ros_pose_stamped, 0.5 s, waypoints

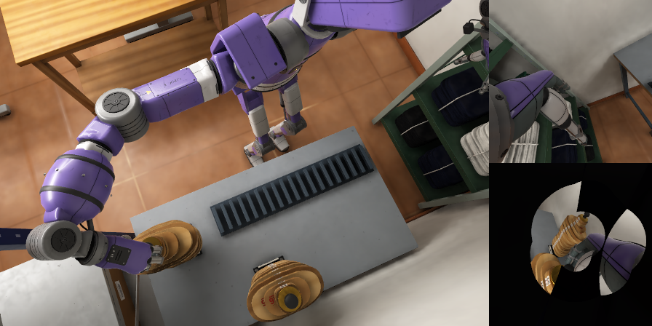R 276 -633 430, 1 0 -100, 79 61 1, 28, tips 17 24 125, 24 67 125, 7 67 125, -10 41 66. L 366 428 323, 0 0 -100, -100 0 0, 96, tips 15 12 123, 21 -106 124, 4 -106 125, -13 -107 122. Base. Camera 383 -423 1187, -20 13 -97, 55 83 0
right_pose: {position: {x: 0.2762, y: -0.6326, z: 0.4300}, orientation: {x: 0.443, y: 0.897, z: 0.004, w: 0.004}}
right_gripper: {position: 0.0277}
right_thumb: {thumb_x: 0.0167, thumb_y: 0.0241, thumb_z: 0.1250}
right_index: {index_x: 0.0241, index_y: 0.0668, index_z: 0.1254}
right_middle: {middle_x: 0.0067, middle_y: 0.0667, middle_z: 0.1252}
right_ring: {ring_x: -0.0099, ring_y: 0.0406, ring_z: 0.0660}
left_pose: {position: {x: 0.3661, y: 0.4276, z: 0.3228}, orientation: {x: 0.707, y: -0.707, z: 0.000, w: 0.000}}
left_gripper: {position: 0.0960}
left_thumb: {thumb_x: 0.0151, thumb_y: 0.0120, thumb_z: 0.1231}
left_index: {index_x: 0.0211, index_y: -0.1057, index_z: 0.1242}
left_middle: {middle_x: 0.0040, middle_y: -0.1062, middle_z: 0.1253}
left_ring: {ring_x: -0.0125, ring_y: -0.1069, ring_z: 0.1215}
base: {forward: 0.0000, left: 0.0000, turn_left: 0.000}

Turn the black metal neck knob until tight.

right_pose: {position: {x: 0.2754, y: -0.6331, z: 0.4289}, orientation: {x: 0.764, y: 0.646, z: -0.001, w: -0.002}}
right_gripper: {position: 0.0074}
right_thumb: {thumb_x: 0.0191, thumb_y: 0.0639, thumb_z: 0.1084}
right_index: {index_x: 0.0209, index_y: 0.0481, index_z: 0.1185}
right_middle: {middle_x: 0.0052, middle_y: 0.0490, middle_z: 0.1175}
right_ring: {ring_x: -0.0099, ring_y: 0.0406, ring_z: 0.0612}
left_pose: {position: {x: 0.3655, y: 0.4279, z: 0.3228}, orientation: {x: 0.707, y: -0.707, z: 0.000, w: 0.000}}
base: {forward: -0.0005, left: 0.0002, turn_left: 0.000}
